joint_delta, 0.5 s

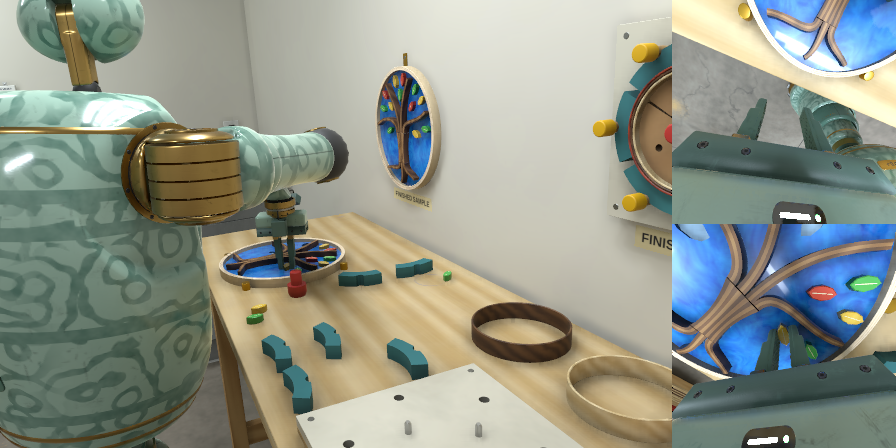R joints 94 -9 -105 61 -113 91 7, 493 90 24, 0 0 -100, 59 -81 0, 15. L joints 66 61 -58 133 128 -129 -85, 361 254 102, 1 0 -100, -32 -95 -1, 48. Torso joints 326. Base. Camera -279 -763 416, 72 64 -26, 65 -76 -8

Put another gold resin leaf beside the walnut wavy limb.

R499501499499500499499515 B500500500
